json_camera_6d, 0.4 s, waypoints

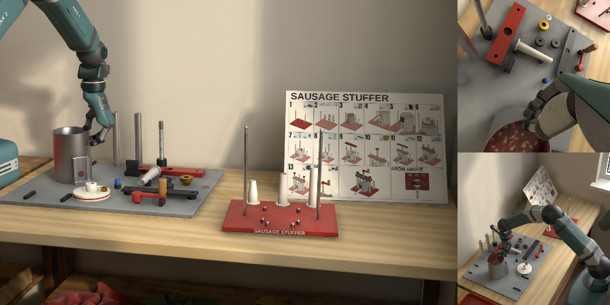R -379 -42 1767, -52 69 51, 67 70 -25, 6, tips 13 32 124, 21 48 123, 4 58 127. Base. Camera 1391, 1 -97 -25
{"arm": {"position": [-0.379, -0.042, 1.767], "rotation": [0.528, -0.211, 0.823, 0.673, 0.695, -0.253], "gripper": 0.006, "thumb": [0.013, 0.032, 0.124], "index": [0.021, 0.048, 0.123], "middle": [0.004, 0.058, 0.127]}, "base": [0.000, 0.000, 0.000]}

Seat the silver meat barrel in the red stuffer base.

{"arm": {"position": [-0.382, -0.039, 1.767], "rotation": [0.532, -0.203, 0.822, 0.668, 0.697, -0.260], "gripper": 0.010, "thumb": [0.013, 0.029, 0.124], "index": [0.021, 0.051, 0.124], "middle": [0.005, 0.061, 0.127]}, "base": [0.000, 0.000, 0.000]}
